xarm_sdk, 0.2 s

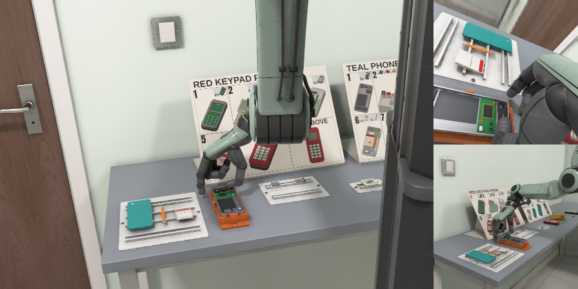R 290 -405 830, -2 14 -99, 99 10 0, 24, tips 22 39 129, 20 112 150, 7 53 90, -13 48 80. Base. Camera 8 562 1350, 27 -89 -37, -96 -26 -6
arm.set_servo_cartesian([289.7, -404.6, 830.4, -179.8, -7.8, 95.8])
arm.set_gripper_position(179)
arm.move_thumb(22.4, 38.9, 128.8)
arm.move_index(19.6, 111.7, 150.1)
arm.move_middle(7.5, 52.8, 89.9)
arm.move_ring(-13.3, 48.4, 79.9)
base.move(0.0, 0.0, 0.0)

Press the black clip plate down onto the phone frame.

arm.set_servo_cartesian([289.7, -404.7, 825.2, -179.8, -7.8, 95.8])
arm.set_gripper_position(165)
arm.move_thumb(22.4, 38.5, 128.7)
arm.move_index(19.6, 107.8, 150.1)
arm.move_middle(8.0, 52.8, 89.9)
arm.move_ring(-13.3, 48.0, 79.9)
base.move(0.2, 0.0, 0.0)
